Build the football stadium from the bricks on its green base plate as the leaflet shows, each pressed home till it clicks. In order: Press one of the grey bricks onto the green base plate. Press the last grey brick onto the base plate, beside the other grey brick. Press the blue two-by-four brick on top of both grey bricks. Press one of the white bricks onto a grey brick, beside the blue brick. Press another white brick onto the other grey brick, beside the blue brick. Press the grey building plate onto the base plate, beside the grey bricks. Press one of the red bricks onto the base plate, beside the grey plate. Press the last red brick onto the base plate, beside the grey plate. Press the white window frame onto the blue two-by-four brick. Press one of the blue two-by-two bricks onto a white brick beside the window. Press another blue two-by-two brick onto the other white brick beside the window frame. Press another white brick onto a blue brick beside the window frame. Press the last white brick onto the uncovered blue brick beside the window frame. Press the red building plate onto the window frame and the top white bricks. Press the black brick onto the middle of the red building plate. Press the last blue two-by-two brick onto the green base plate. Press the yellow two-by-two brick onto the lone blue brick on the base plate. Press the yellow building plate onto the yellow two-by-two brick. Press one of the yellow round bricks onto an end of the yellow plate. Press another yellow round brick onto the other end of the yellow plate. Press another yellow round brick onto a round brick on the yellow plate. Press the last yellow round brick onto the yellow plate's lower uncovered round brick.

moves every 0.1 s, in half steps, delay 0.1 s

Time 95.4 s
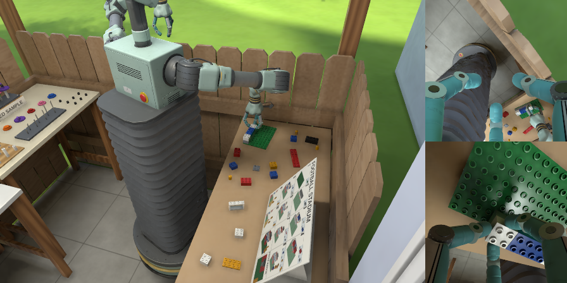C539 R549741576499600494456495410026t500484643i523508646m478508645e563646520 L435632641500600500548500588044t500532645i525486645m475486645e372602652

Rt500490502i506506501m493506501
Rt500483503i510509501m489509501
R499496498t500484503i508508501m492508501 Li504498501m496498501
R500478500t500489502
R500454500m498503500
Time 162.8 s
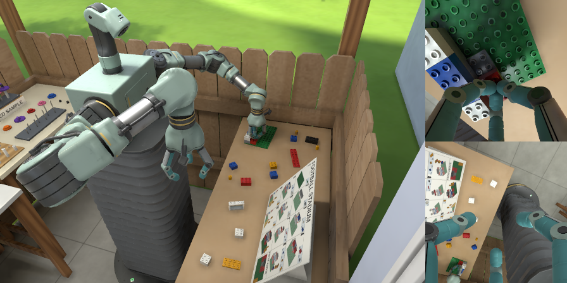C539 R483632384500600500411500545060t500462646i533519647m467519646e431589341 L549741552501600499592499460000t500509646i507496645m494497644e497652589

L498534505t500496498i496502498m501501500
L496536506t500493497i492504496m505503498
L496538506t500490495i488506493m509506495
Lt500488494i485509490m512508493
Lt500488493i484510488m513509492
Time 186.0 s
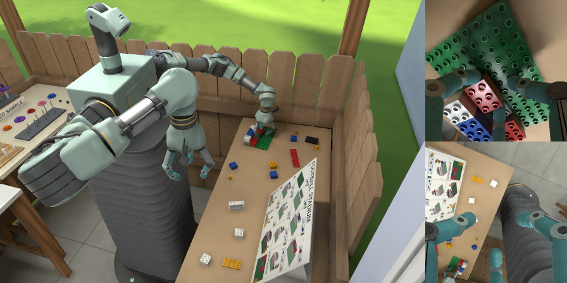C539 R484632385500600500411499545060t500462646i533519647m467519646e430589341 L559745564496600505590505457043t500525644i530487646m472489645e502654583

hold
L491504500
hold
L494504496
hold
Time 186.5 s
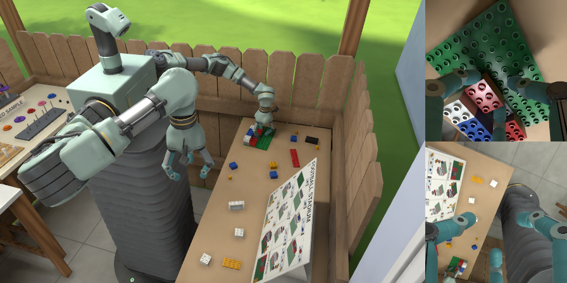C539 R484632385500600500411500545060t500462646i533519647m467519646e430589341 L558745564497600505590505457043t500525644i531487646m472490644e501654583

L498504496
L501504497
hold
L500504500
L498506501
L496506502
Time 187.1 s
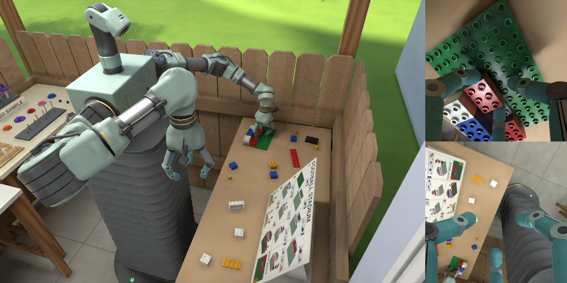C539 R484632385500600500411500545060t500462646i533519647m467519646e430589341 L559745564497600505590505457043t500525644i531487646m472489644e502654583

L496508500
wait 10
L496504500501502497500
L495502498
L493502499503502496500
L495504498502502499500
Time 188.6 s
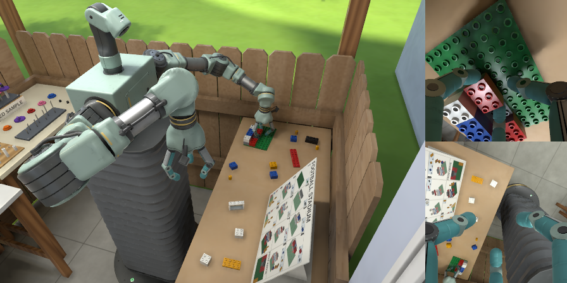C539 R484632385500600500411499545060t500462646i533519647m467519646e430589341 L559745564498600505590504457043t500525644i531487646m473490644e501654583

L494506501
L492506502
L491506500m509499499
hold
L494506496
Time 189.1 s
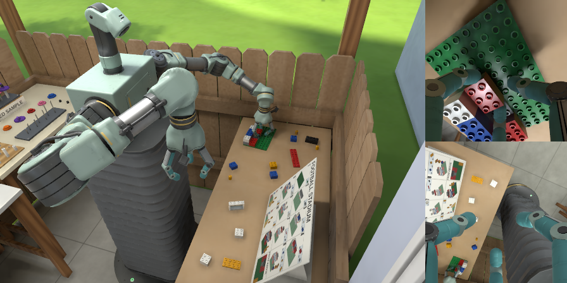C539 R484632385500600500411500545060t500462646i533519647m467519646e430589341 L558745564498600506590504456042t500525644i531487646m473491644e501654584

hold
L496506495
L498506496
L499506498
L498506501
hold
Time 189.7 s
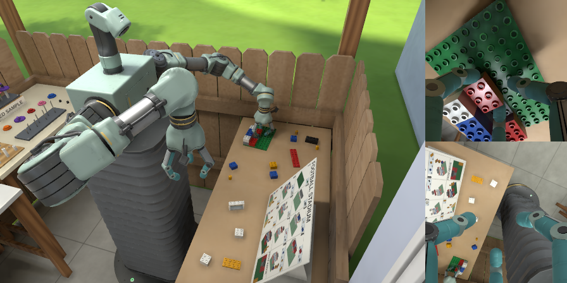C539 R484632385500600500411500545060t500462646i533519647m467519646e430589341 L558745564498600506590504456042t500525644i532487646m474490644e501654584

L496508500
hold
L496510500
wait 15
L496508500
L496504500
L496498500
hold
L496498500
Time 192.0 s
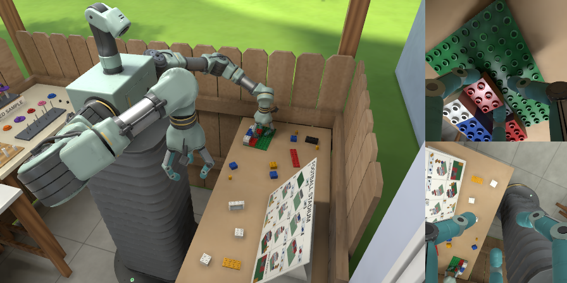C539 R484632385500600500411499545060t500462646i533519647m467519646e431589341 L558745564498600506590504456043t500525644i532487646m473490644e501654584

hold
hold
hold
hold
hold
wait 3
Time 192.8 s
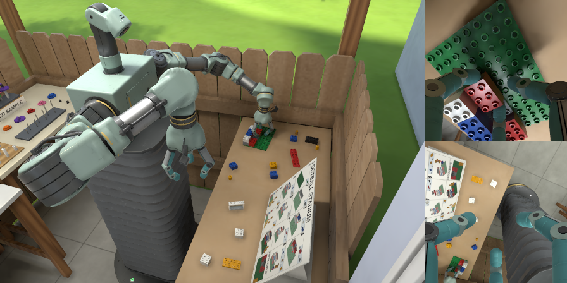C539 R484632385500600500411499545060t500462646i533519647m467519646e430589341 L558744564498600506590504456043t500525644i531487646m472490645e501653584

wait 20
L496500497499500503500
L494502496499500507500
hold
hold
L497502499
hold
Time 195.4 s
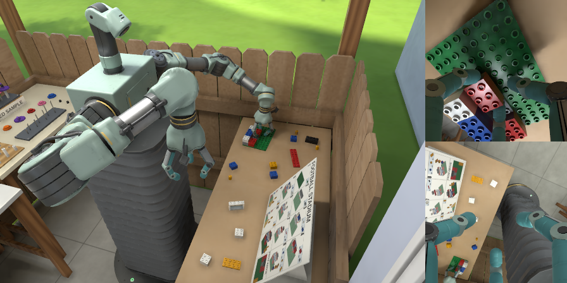C539 R484632385500600500411499545060t500462646i533519647m467519646e430589341 L557744563495600505589507456043t500525644i531487646m472490645e502654583

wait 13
L497500499
L497498499500502500500
L496498502493502503500
L496498502486502507500
L497498504485500505500
hold
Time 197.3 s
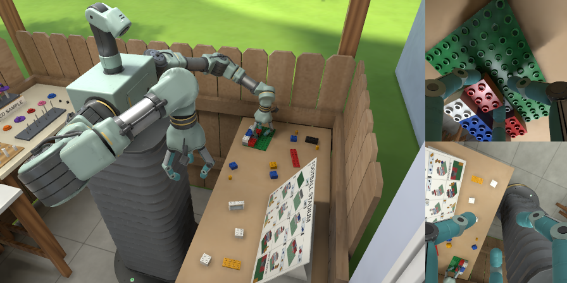C539 R484632385500600500411499545060t500462646i533519647m467519646e430589341 L557744563492600501589507455043t500525644i531487646m472489645e501654583

hold
hold
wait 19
L496502500499500503500
hold
L496502500499498503500
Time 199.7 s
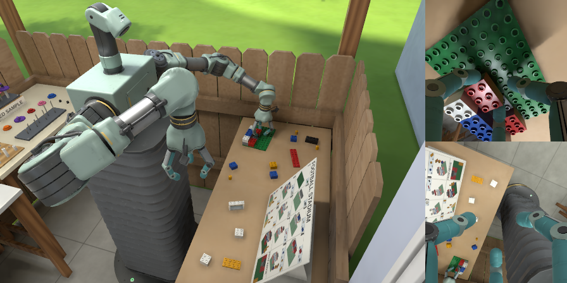C539 R484632385500600500411500545060t500462646i533519647m467519646e430589341 L557744564492600498589507454043t500525644i531487646m472489645e501654583

L497502499
L497504499
hold
hold
hold
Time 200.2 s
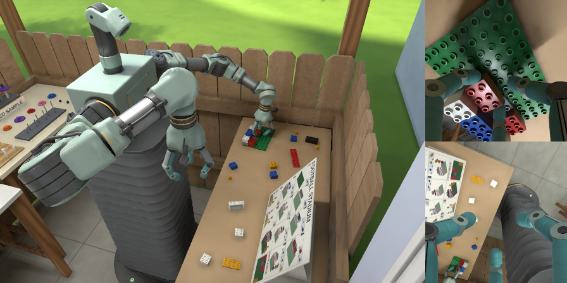C539 R484632385500600500411499545060t500462646i533519647m467519646e430589341 L557744564490600497589507455043t500525644i531487646m472489645e502654583

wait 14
Li489502497m508501498
Lt500504501i493500498m504499499
Lt500509502i499497500m499495500
Lt500511503i501495501m496494501
Lt500508502i501495501m497494501
Li501496501m498494501
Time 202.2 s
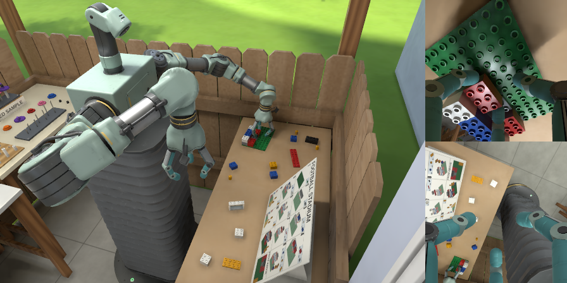C539 R484632385500600500411499545060t500462646i533519647m467519646e430589341 L557744564490600497589507455054t500534646i531484646m469485646e502654583

Lm500497500
Li500499500
hold
Li500501500
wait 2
L497492499
L497482499
L498474501
L498472501
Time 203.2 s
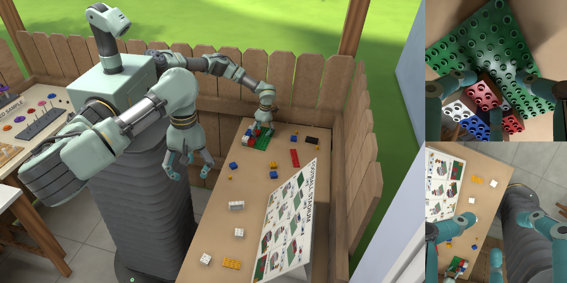C539 R484632385500600500411499545060t500462646i533519647m467519646e430589341 L557743564490600497589507455057t500536647i532482647m468481646e501654583

L498480501502500495500
L497488499502500490500
L495496498504502485500
L496498500504500485500
L497498499503500488500
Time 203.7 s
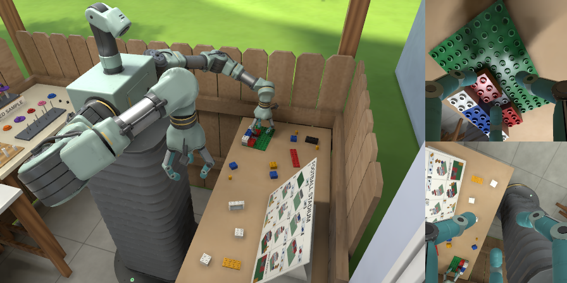C539 R484632385500600500411499545060t500462646i533519647m467519646e430589341 L557739564495600499589504455057t500536647i532482647m468481646e499651587

hold
L497500499
hold
hold
hold
L497500499
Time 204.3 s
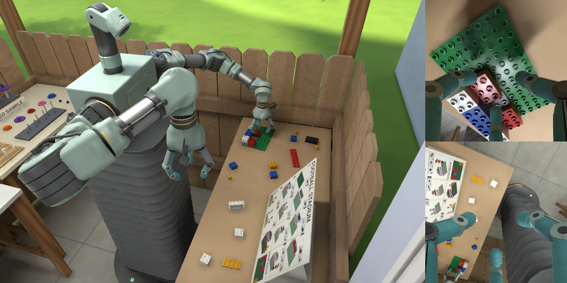C539 R484632385500600500411499545060t500462646i533519647m467519646e430589341 L557739564500600500589500455057t500536647i532482647m468481646e498650589

hold
L496500497
hold
hold
L497500499
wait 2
Lt500495500i495503500m504502501
hold
Lt500495500i495503500m504503500
Lt500495500i495503500m505503500
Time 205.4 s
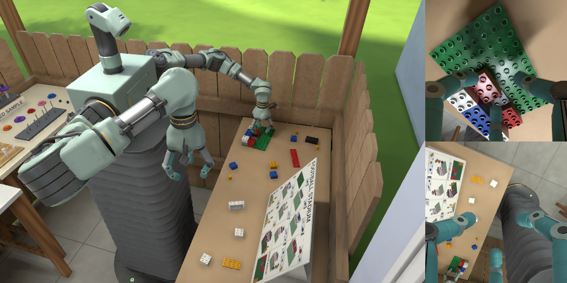C539 R484632385500600500411500545060t500462646i533519647m467519646e430589341 L557739563500600500589500455051t500533647i529484647m470483647e498650589

Lt500495500i495503500m505503500
Lt500495500i495503500m505503500
Lt500495500i495503500m505503500
Lt500495500i495503500m505503500
Lt500495500i495503500m505503500
